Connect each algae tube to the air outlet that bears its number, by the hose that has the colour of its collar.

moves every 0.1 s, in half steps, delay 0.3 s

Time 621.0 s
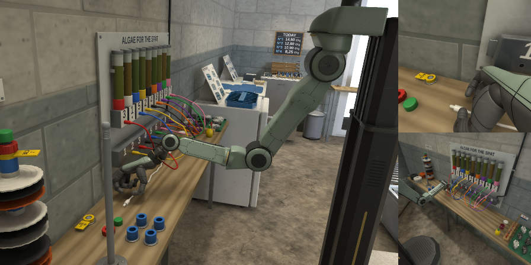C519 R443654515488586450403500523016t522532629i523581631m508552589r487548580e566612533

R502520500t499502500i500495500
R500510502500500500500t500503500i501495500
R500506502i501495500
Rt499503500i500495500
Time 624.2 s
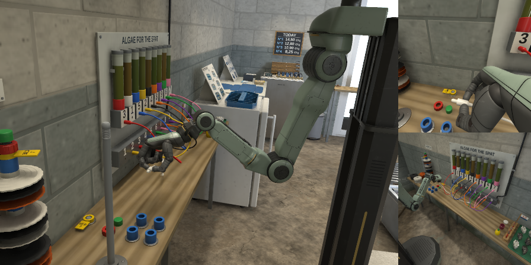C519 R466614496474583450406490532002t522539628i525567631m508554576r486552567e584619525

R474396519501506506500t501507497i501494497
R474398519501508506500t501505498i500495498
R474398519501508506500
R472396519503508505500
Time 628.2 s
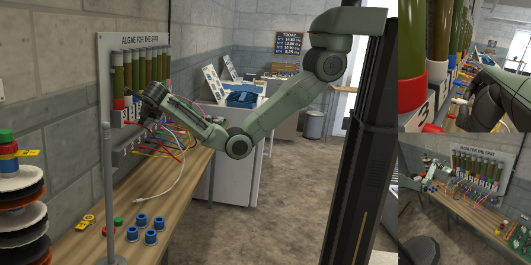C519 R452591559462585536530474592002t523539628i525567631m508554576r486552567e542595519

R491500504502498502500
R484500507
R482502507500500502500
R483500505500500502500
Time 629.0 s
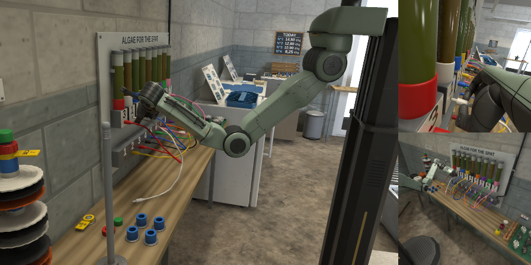C519 R447591560460584536530474592003t523539629i525567631m508554576r486552567e540593519

Rt501506497i501494497
Rt501507497i501493497
R496500499t501511495i502490494m500500501r500499501
R494498499t502518491i503484490m500500502
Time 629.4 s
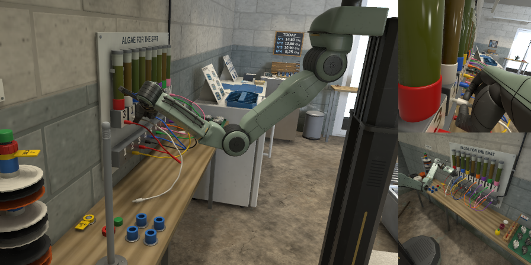C519 R446591561460584536530474592002t523539629i525567631m508554576r486552567e539592520

R490494498t504525486i506477484m500500501
R484496501500502502500i505477484
R479496502502504502500t505525486i505476484m500500499r500501499
R479498504502506502500
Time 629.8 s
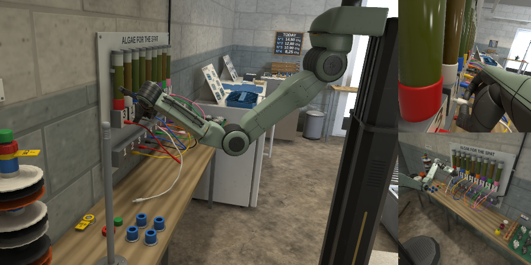C519 R446591561461584536530474592001t522540628i525567631m508554577r486551568e539592519

R477498503
R479498504500502502500t505525485
hold
R487500501
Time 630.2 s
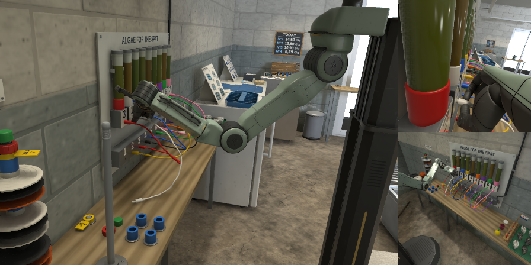C519 R444590561461584538533474591001t520541628i525567631m508554576r486552567e537590519

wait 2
R485502503
R481502504
hold
R485502503
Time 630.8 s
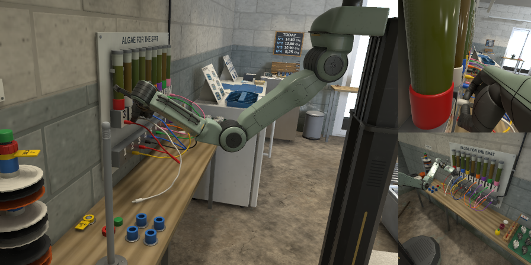C519 R443590561461583538534474590000t519541628i525567631m508554576r486552567e536589519

R494502501
R500500498
R504500499
R504500499
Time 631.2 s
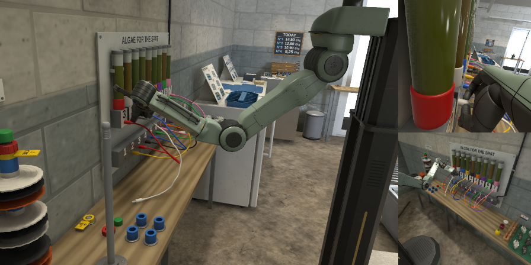C519 R443590561460583538534475590000t519541628i524567631m508554576r486552567e535588519

hold
hold
Rt504518490i504482489
R500498498t501506497i501494497
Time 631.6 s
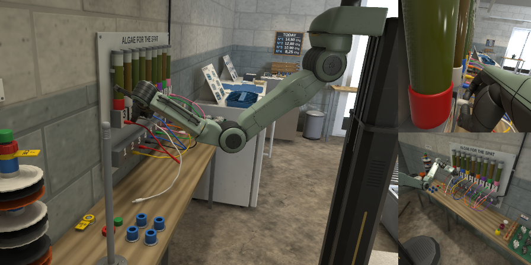C519 R443590561460583538534474591000t520541629i525567631m508554576r486552567e536589519

Rt500499500i500500501
R502498498500498502500i500501500
R516484491500490500500t500499500
R532468484500482500500i500501499
R539456481500478500500t500497500i500503499
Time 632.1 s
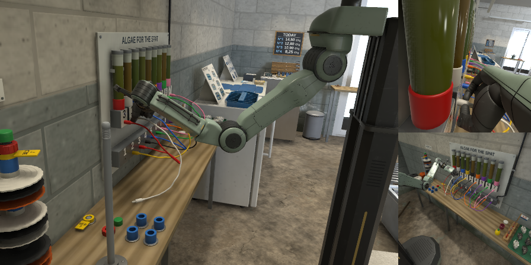C519 R443590561461584538534474591002t520540629i524567632m508554576r486552567e536589519

R534454476502476500500t501494500i499508500m500499505r500498505
R522462454503476496500t502492501i499510499m500500507r500499506
R516476426505476495500t502492501i499510499m500500507r500499506
R510500404508480493500t501496500m500500507r500499506
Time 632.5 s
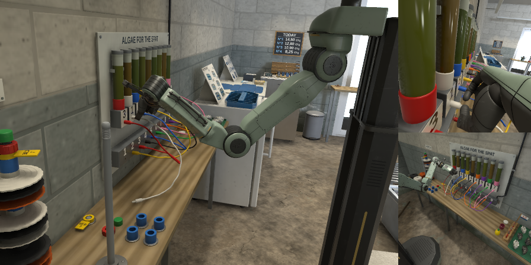C519 R449582557455583532521475595006t520537629i524571631m508554576r486552568e542595518

R507518397508486491500t500499499m500499506r500498505
R505532399504488491500t500501499r500498504
R505544405501486494500m500500502
R507560416496482497500
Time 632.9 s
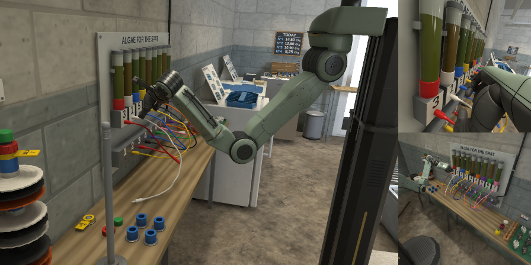C519 R452579543453584528505471596019t522529629i523581630m508553585r486550575e545597512

R509574428492478498500r500500501
R508586444485476501500
R508596461481474504500
R508602473479472504500
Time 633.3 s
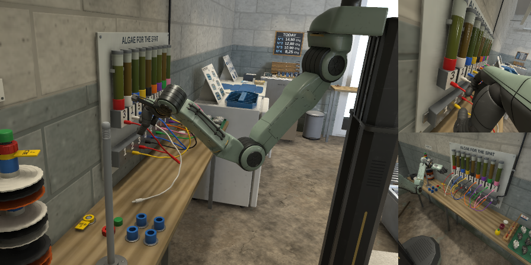C519 R454591519454586523491470595018t522530628i523582630m508553589r487548579e554602504

R506604479479472502500
R503606484479472502500
R500606490482472500500
R499608496484472499500
